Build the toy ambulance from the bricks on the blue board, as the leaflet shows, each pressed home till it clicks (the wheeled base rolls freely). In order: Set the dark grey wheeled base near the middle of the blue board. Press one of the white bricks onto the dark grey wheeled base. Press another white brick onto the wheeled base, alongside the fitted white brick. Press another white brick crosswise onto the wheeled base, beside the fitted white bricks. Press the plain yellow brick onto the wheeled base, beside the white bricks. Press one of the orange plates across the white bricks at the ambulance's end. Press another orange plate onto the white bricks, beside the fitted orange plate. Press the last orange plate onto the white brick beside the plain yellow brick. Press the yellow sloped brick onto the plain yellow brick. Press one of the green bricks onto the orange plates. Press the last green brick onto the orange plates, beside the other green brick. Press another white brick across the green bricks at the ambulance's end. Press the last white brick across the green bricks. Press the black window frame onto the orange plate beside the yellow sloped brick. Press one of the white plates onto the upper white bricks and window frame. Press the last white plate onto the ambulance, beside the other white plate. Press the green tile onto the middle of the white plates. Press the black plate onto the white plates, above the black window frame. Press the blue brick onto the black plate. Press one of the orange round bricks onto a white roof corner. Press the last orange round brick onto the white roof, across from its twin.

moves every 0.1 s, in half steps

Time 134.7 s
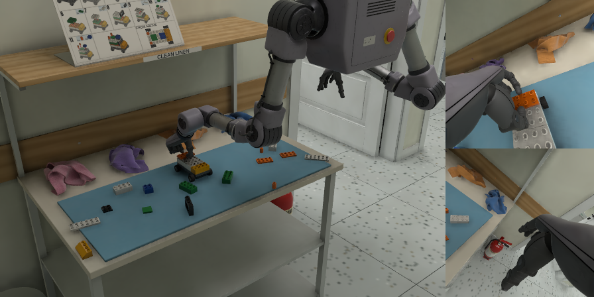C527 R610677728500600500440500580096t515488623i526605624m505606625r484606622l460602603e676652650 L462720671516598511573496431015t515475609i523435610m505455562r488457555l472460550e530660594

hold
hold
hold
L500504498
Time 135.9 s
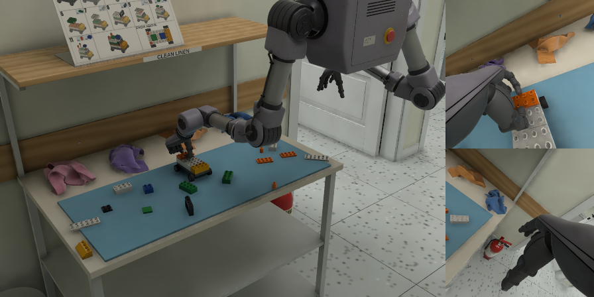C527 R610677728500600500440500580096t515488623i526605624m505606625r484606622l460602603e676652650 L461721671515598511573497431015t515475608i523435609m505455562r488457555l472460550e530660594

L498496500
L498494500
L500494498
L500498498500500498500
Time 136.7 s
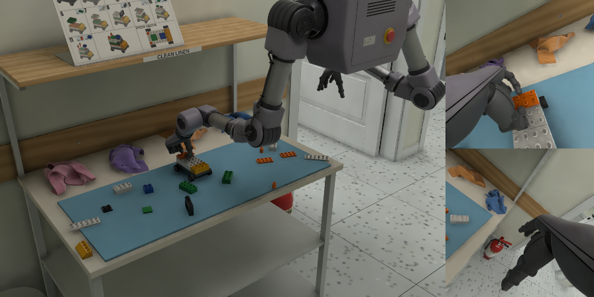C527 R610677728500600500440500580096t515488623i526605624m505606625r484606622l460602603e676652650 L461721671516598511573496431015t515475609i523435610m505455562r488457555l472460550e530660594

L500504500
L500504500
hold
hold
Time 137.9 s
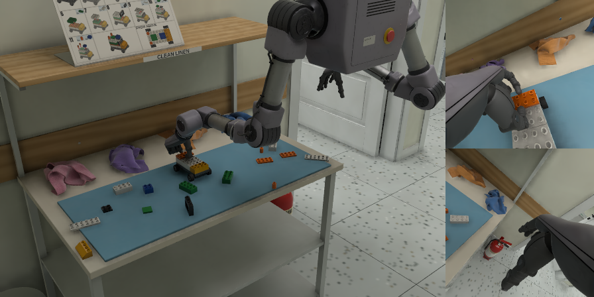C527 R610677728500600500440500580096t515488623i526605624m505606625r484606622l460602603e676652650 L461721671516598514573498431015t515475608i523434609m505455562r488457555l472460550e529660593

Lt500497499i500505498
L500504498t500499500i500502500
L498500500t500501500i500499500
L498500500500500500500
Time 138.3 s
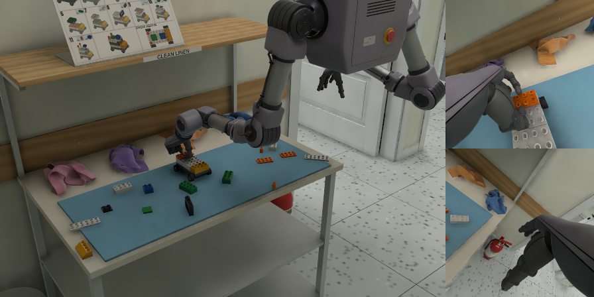C527 R610677728500600500440500580096t515488623i526605624m505606625r484606622l460602603e676652650 L461721671516598514573498431016t515475608i523434609m505455562r488457555l472460550e529660594

L498498500t500502500i500498500
L500486500
L500476500t500504500i500495500m500501504r500502504l500501503
L500482500t500503500m500502507r500503506l500501504
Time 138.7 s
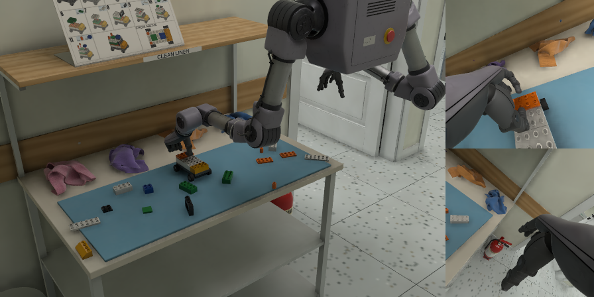C527 R610677728500600500440500580096t515488623i526605624m505606625r484606622l460602603e676652650 L461718671516598514573498431021t515478608i523430609m505456565r488458558l472461552e529660593

Lm500501508r500503507l500501504
Lm500500507r500501506l500501505
Lm500500505r500500504l500501504
Lt501498500i500502500r500500503l500501504
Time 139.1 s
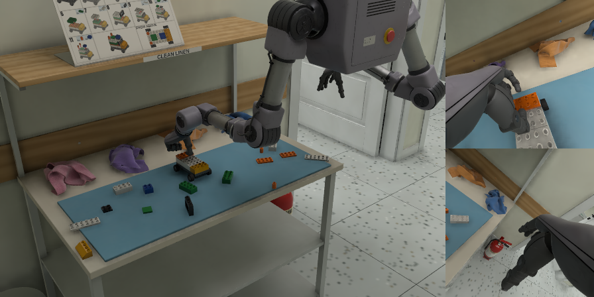C527 R610677728500600500440500580096t515488623i526605624m505606625r484606622l460602603e676652650 L461718671516598514573498431022t515480608i523428609m505457573r489460565l473462558e529660593

L502498500495498505500t501494500i500505500r500500502
L504498501490496512500t500491500i499508500
L506500503487496516500t500489500i499510500
L506502503485496516500i499510500
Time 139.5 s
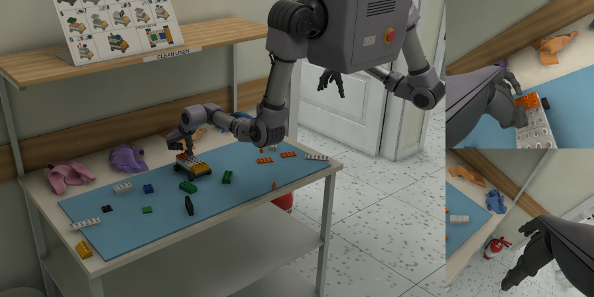C527 R610677728500600500440500580096t515488623i526605624m505606625r484606622l460602603e676652650 L461717671509599509574499433010t515471608i522436610m505457574r489460566l473462559e533661595

L504500503485496514500t500495500i499505500
L504500503487496514500t500496500i500504500
L504500503492498509500t500505499i500503499
Lt501498497i499510495m500500498r500500498l500500499
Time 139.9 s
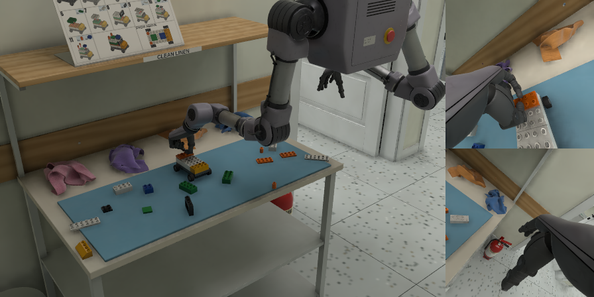C527 R610677728500600500440500580096t515488623i526605624m505606625r484606622l460602603e676652650 L461717671500600500576500435003t515468608i522444609m505457574r489460566l473462559e537661599

Lt500501500i500501500m500500501r500499500l500500501
Lt500497501i500498501m500500501r500500501
L500502500r500500501l500500501
L500506498t501493497i500505497m500500498r500500498l500500498
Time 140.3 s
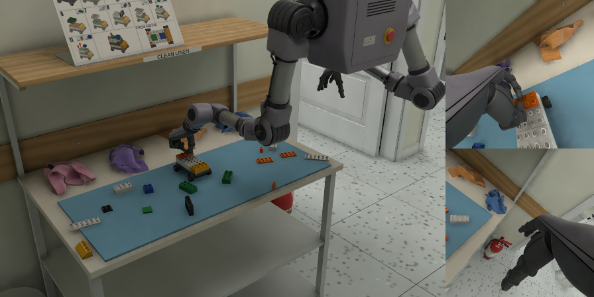C527 R610677728500600500440500580096t515488623i526605624m505606625r484606622l460602603e676652650 L461718671500600500576500435000t516466608i522444609m505457574r489460566l473462560e537661599

L500510498t500499500i500499500m500499500r500500499l500500499
L500514498t500499501i500498501m500500501
L502516498498500500500m500500501r500500501l500500501
L505518495
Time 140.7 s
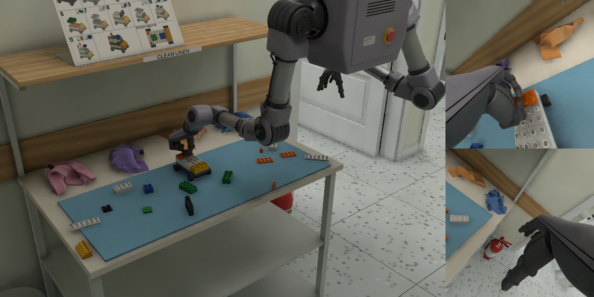C527 R610677728500600500440500580096t515488623i526605624m505606625r484606622l460602603e676652650 L461719671500600500576500435000t516463608i522445608m505456575r489460565l473462559e537661600

L510524492
L513530486496500497500t499501501i500499502
L515534486i500498502
L512532488495500495500t500498500i500501500m500500499r500500499l500500499
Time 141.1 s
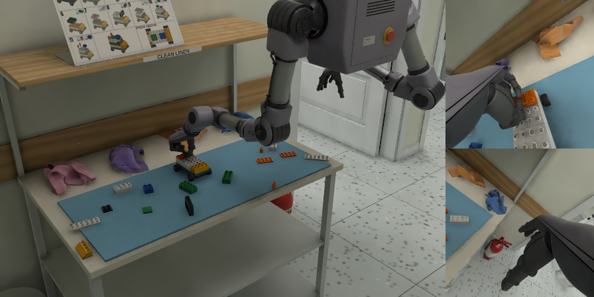C527 R610677729500600500440500580096t515488623i526605624m505606625r484606622l460602603e676652650 L461721671500600500576500435000t516463606i522445607m505457574r489460566l473462559e538661599

Lt501494498i500504499m500500497r500500497l500500497
L512528488t501490497i499508498
L507516493498500500500t502487495i499510496m500500497r500500497
L502504498500500500500t501490497i499507498m500500497r500500497l500500498
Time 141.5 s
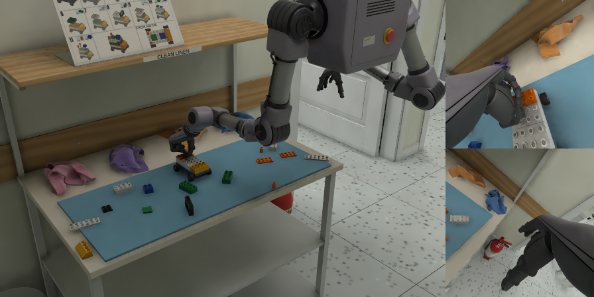C527 R610678728500600500440500580096t515488623i526605624m505606625r484606622l460602603e676652650 L462721671500600500576500435000t516458604i521448605m505456571r489460562l473462557e538661599

L500496502500500500500t501492498i499506499m500500497l500500498
L497490504500500500500t499506504i500495505m500500504r500500504l500500503
L497482504
L498482502i501495502
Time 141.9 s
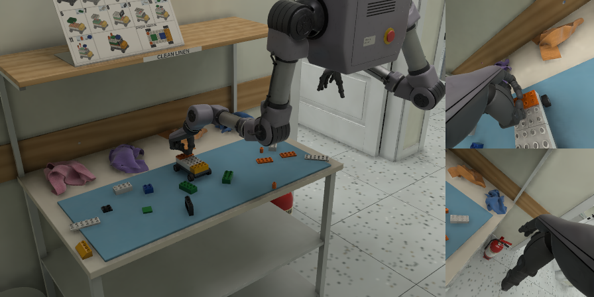C527 R610677728500600500440500580096t515488623i526605624m505606625r484606622l460602603e676652650 L461719671500600500576500435000t515461608i522445609m505457573r489460564l473462558e537661599

Lt500502501
hold
L500500500t500501500
R500500500 L502488498t500504500i500496501
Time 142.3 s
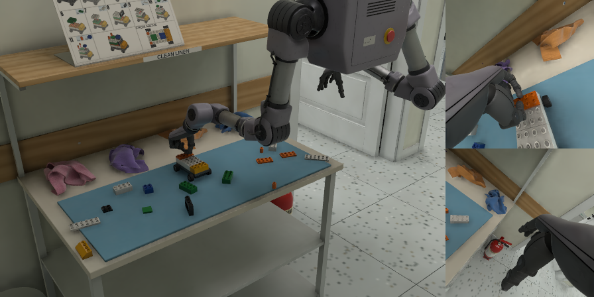C527 R610677728500600500440500580096t515488623i526605624m505606625r484606622l460602603e676652650 L461718671500600500576500435000t515463609i522443609m505456574r489460566l473462559e537661599

L507470495500502500500t500508500i500493501
L528466481500508500500t500510500i501490500
L556470461500516500500t500511501i501489500
L582482441502522500500t500511500i501489500
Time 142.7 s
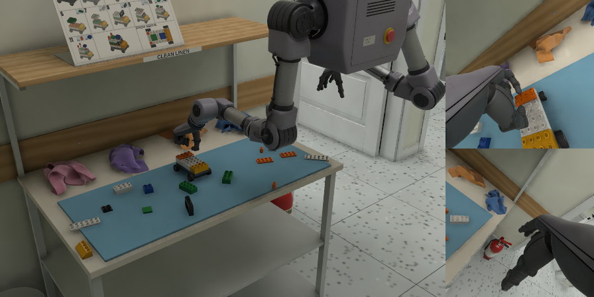C527 R610677728500600500440500580096t515488623i526605624m505606625r484606622l460602603e676652651 L469711666500600500571500429017t515475609i523431610m505456574r489460566l473462559e542662594

L591490435502526500500t500508501i501492500
L595498432502528500500t500505500
L595504432502528500500
L597514432502528500500t500501499
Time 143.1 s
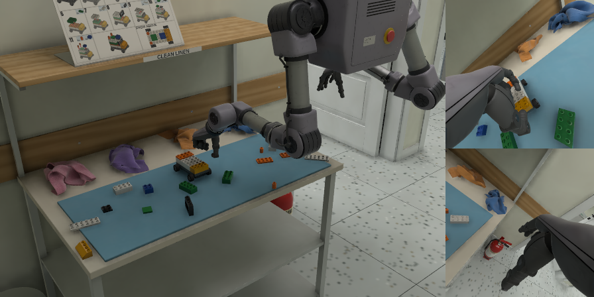C527 R610677728500600500440500580096t515488623i526605624m505606625r484606622l460602603e676652651 L486710654499600501558502419026t515482609i523425610m505456574r489460566l473462559e558660577

L593522435502526500500
L583530442500524500500
L568536451500520498500
L546538468500514498500
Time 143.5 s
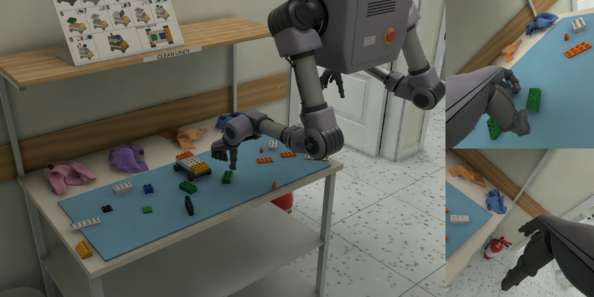C527 R610677728500600500440501580096t515488623i526605624m505606625r484606622l460602603e676652651 L504717641499600502542503409026t515482608i523425610m505456574r489460566l473462559e570654564

L523536484
L509524494502502500500
L502510498
hold
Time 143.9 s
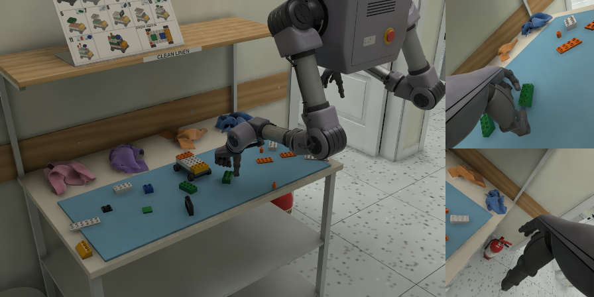C527 R610677728500600500440500580096t515488623i526605624m505606625r484606622l460602603e676652651 L506721639498600503541503409026t515482608i523425610m505456574r489460566l473462559e572653562

hold
hold
L500500500
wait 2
L502500500
hold
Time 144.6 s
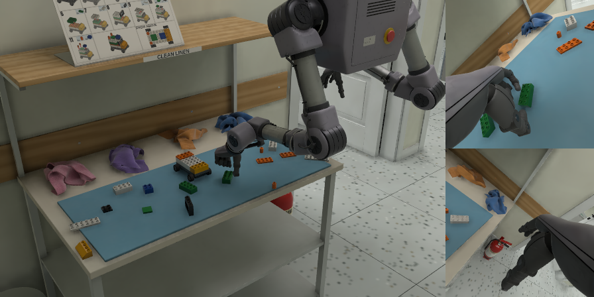C527 R610677728500600500440500580096t515488623i526605624m505606625r484606622l460602603e676652650 L506721639498600503541503409026t515482608i523425610m505456574r489460566l473462559e572653562

hold
hold
B500499500
B501492500
B503482500
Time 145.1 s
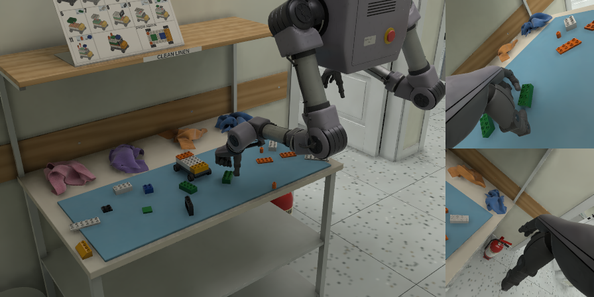C527 R611678729500600500440500580096t515488623i526605624m505606625r484606622l460602603e676652651 L507721640498600503541503409026t515482608i523425610m505456574r489460566l473462559e573653563

B505469500
B507458501
B508447501
B509440501
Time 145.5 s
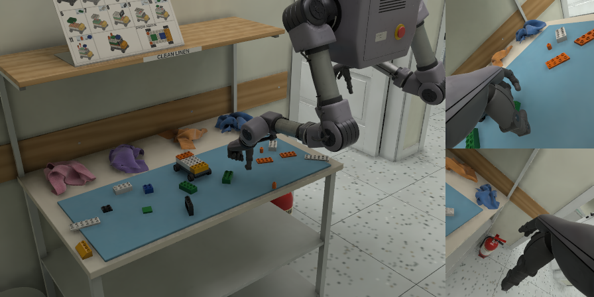C527 R624677742500600500440500580096t515488623i526605624m505606625r484606622l460602603e687652662 L520721653498600503541503409026t515482608i523425610m505456574r489460566l473462559e584653574

B510434500
B511432500
B511432501
B511432501
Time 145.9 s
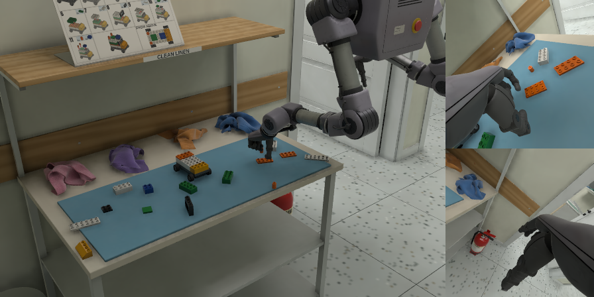C527 R641677760500600500440500580096t515488623i526605624m505606625r484606622l460602603e707652683 L537721671498600503541503409026t515482608i523425610m505456574r489460566l473462559e603653594

B510437501
L496500497 B509442500
B508450500
B507459500
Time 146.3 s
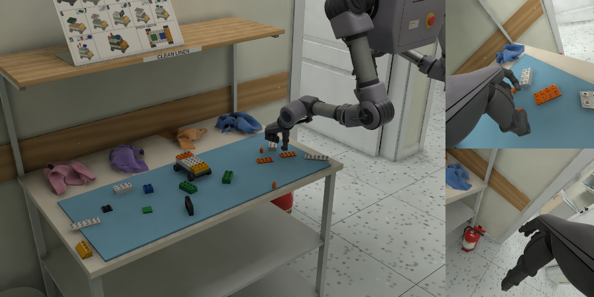C527 R658677778500600500440500580096t515488623i526605624m505606625r484606622l460602603e724652700 L554721689499600503541504409026t515482608i523425610m505456574r489460566l473462559e620653612

B505470501
B503483501
hold
hold
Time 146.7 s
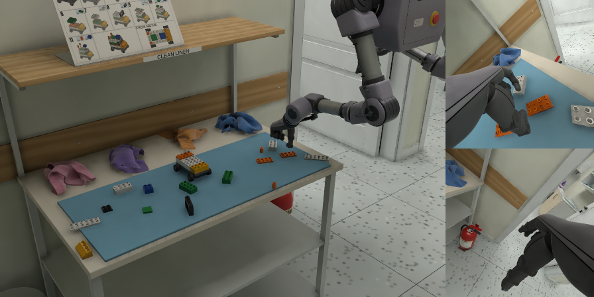C527 R663677784500600500440500580096t515488623i526605624m505606625r484606622l460602603e730652707 L560721695498600503541503409026t515482608i523425610m505456574r489460566l473462559e626653618

hold
hold
hold
hold
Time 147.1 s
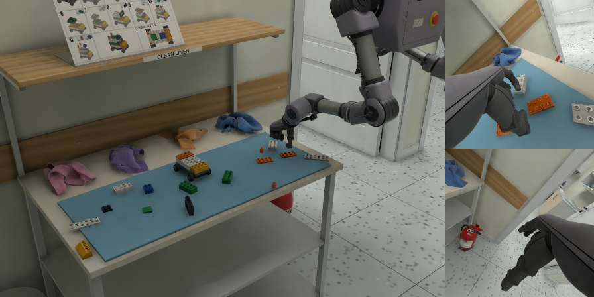C527 R663677784500600500440500580096t515488623i526605624m505606625r484606622l460602603e729652707 L559721695498600503541503409026t515482608i523425610m505456574r489460566l473462559e626653618

L509510504
L521522510
L525534510
L519540507500502500500
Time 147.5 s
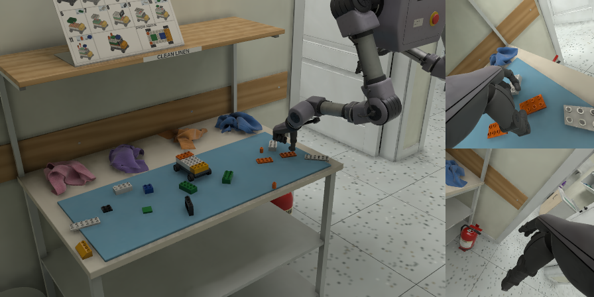C527 R663677784500600500440500580096t515488623i526605624m505606625r484606622l460602603e729652707 L563726696498600503541503409026t515482608i523425610m505456574r489460566l473462559e629653621

L509544504
L504544503
L502538500
L500528500
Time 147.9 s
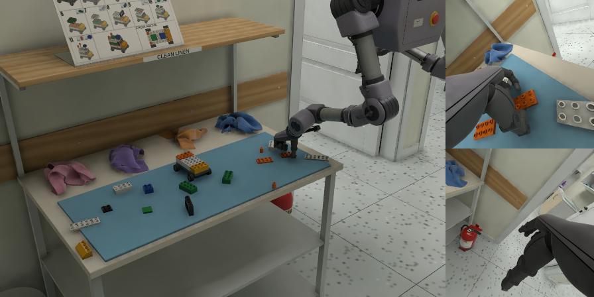C527 R663677784500600500440500580096t515488623i526605624m505606625r484606622l460602603e729652707 L564733697498600503540503409026t515482608i523425610m505456574r489460566l473462559e628654623

L500516500
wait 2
L500500500t500497501i500502500
L500498500t500494501i499505500
L500498500t500490501i499508500
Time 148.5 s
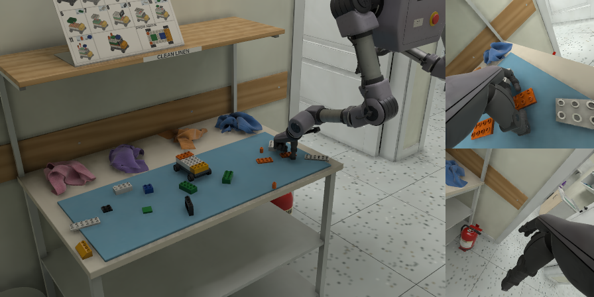C527 R663677784500600500440500580096t515488623i526605624m505606625r484606622l460602603e729652707 L564735697498600503541503409025t515481608i523426610m505456574r489460566l473462559e627655623

Lt500489500i499510500
Li499510500
Lt500503499i500501499
Lt501503498i500502497m500500498r500500499l500500499
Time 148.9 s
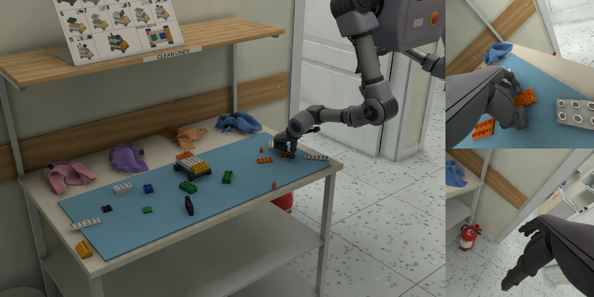C527 R663677784500600500440500580096t515488623i526605624m505606625r484606622l460602603e729652707 L564735697498600503541504409014t515474609i523433611m505456574r489460566l473462559e627655623

Lt501501498i500502497m500500497r500500497l500500497
Li500502499m500500497
Lt501496499i500503500m500500497r500500497
Lt500497500m500500497r500500497l500500498
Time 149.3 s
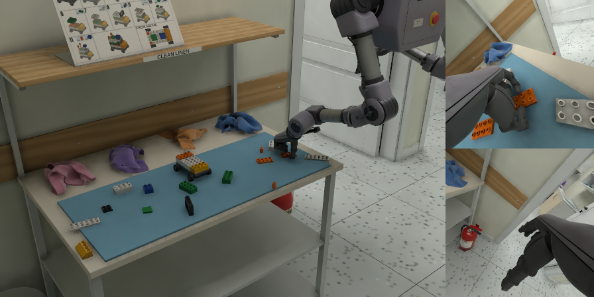C527 R663677784500600500440500580096t515488623i526605624m505606625r484606622l460602603e729652707 L564735697498600503541503409016t516476608i523434609m505456571r489460563l473462556e627655623

L500498500t500497500i500503500m500500497l500500498
L496484499m500500497r500499497l500500498
L486468498500498500500t500496499i500504499m500500497l500499498
L459454489502494500500t500495499i499505499
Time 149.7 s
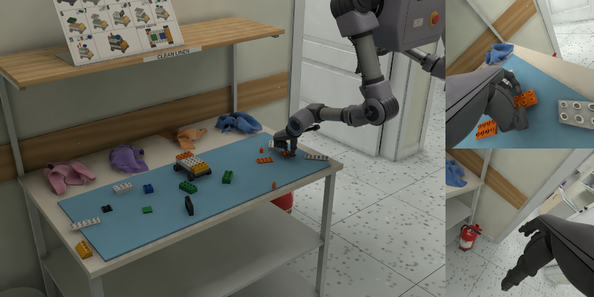C527 R663677784500600500440500580096t515488623i526605624m505606625r484606622l460602603e729652707 L563732696498600503541503409015t515475608i523435609m505456567r488459559l473462554e627654622

L433450478504492499500i500506498m500499498r500499498l500499498
L412454470504490499500m500499498
L400460466504490499500t501494498m500499498r500499498l500499498
L392466467504488499500m500500498
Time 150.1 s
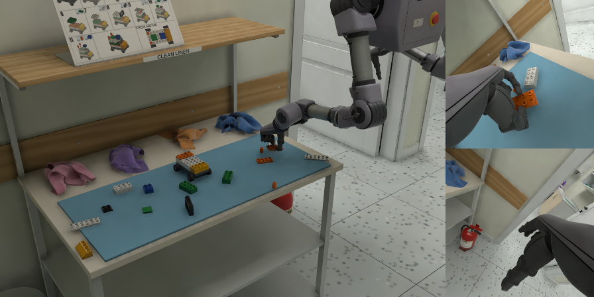C527 R663677784500600500440500580096t515488623i526605624m505606625r484606622l460602603e729652707 L547722691499600506547505412015t515475609i523435610m505455564r488458557l472461552e612654611

L389472464504486499500
L391478464505486497500
L395482463504488499500
L391482462504488499500
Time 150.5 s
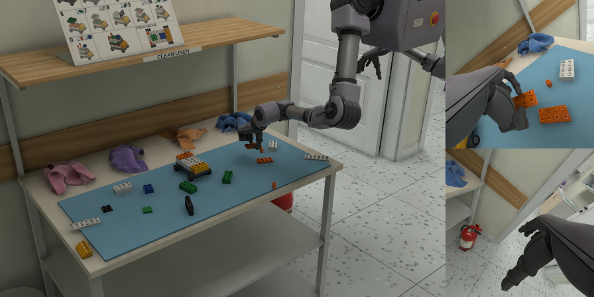C527 R663677784500600500440500580096t515488623i526605624m505606625r484606622l460602603e730652707 L527718685500600509554507416015t515475609i523435610m505455563r488458556l472460551e589648601

L389484462504486499500
L391486464504486499500
L393488465504488501500
L391492462504488501500
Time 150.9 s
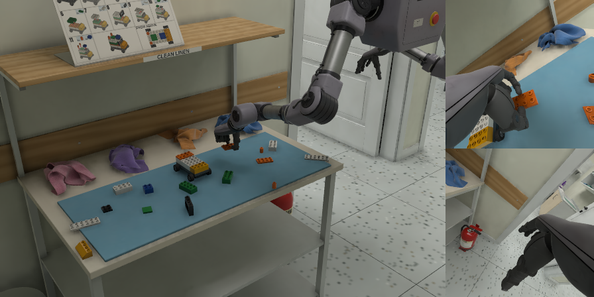C527 R663677784500600500440500580096t515488623i526605624m505606625r484606622l460602603e729652707 L502715677501599512562509422015t515475609i523435610m505455563r488458556l472460551e570641598

L389494462504486501500
L393496465504486499500
L394498465504486499500
L406500469504488501500
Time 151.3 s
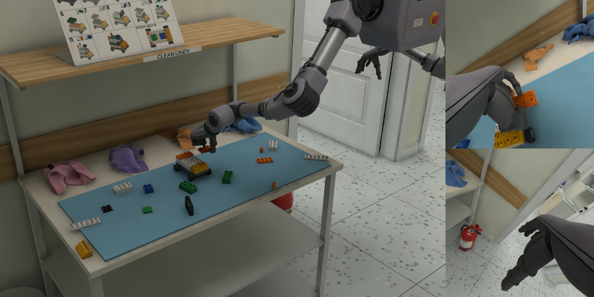C527 R663677784500600500440500580096t515488623i526605624m505606625r484606622l460602603e729652707 L482714670501599515569511428015t515475609i523435610m505455563r488458556l472460551e557636602

L419504474504490501500
L445510480502494500500
L464514487500496502500
L483510493500498502500
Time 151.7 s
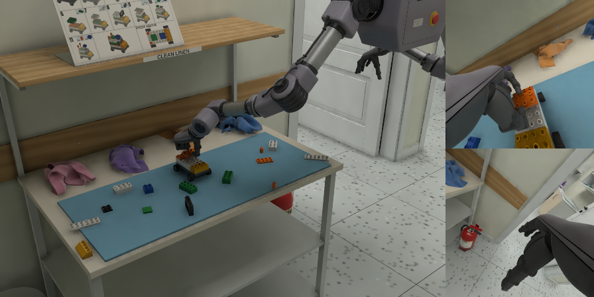C527 R663677784500600500440500580096t515488623i526605624m505606625r484606622l460602603e729652707 L467715665499598518573513433015t515475609i523435610m505455563r488458556l472460551e551636609

hold
hold
hold
L500508500497502493500
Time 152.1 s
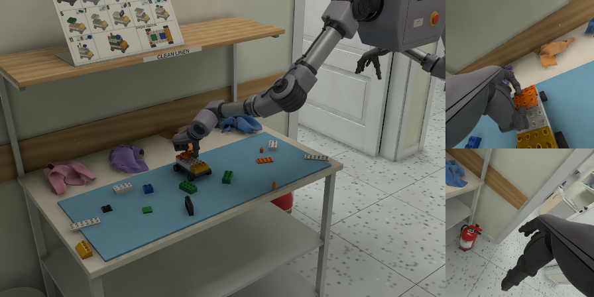C527 R663677784500600500440500580096t515488623i526605624m505606625r484606622l460602603e729652707 L466716665499598518573513433015t515475609i523435610m505455563r488458556l472460551e550636610

L500514500494502489500
L500514502495502491500
L502512502
L500510502
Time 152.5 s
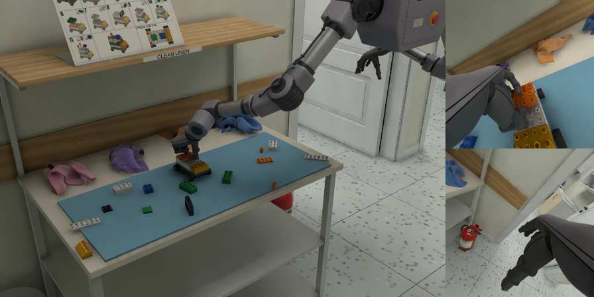C527 R663677784500600500440500580096t515488623i526605624m505606625r484606622l460602603e729652707 L466718665505599515573507432015t515475609i523435610m505455563r488458556l472460551e549637614

L497508504
L498506502
L498504502
L500506500
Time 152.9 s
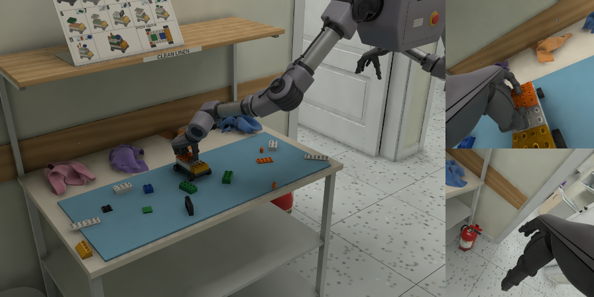C527 R663677784500600500440500580096t515488623i526605624m505606625r484606622l460602603e729652707 L466720665505599515573507432015t515475609i523435610m505455563r488458556l472460551e549638616

L500506500
hold
L500502500
hold
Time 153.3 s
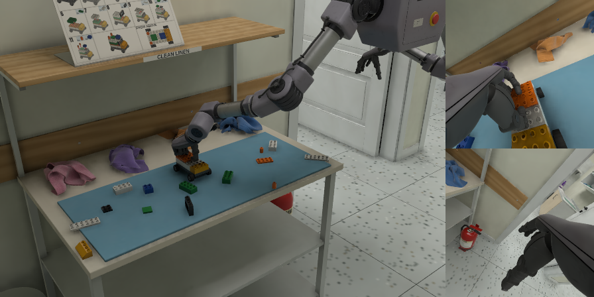C527 R663677784500600500440500580096t515488623i526605624m505606625r484606622l460602603e729652707 L466720665505599515573507432015t515475609i523435610m505455563r488458556l472460551e549638617

hold
hold
L500504498502500498500
L500504498504500499500
